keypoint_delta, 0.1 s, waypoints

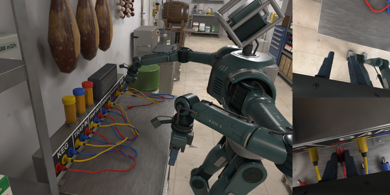R -131 580 1390, -40 91 6, 18 1 98, 16. L 104 505 616, -14 99 3, 18 0 98, 32. Base. Camera 647, 1 42 91, 100 -3 0

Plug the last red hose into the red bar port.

R494500501503500516497500484 L500500500 B500500500
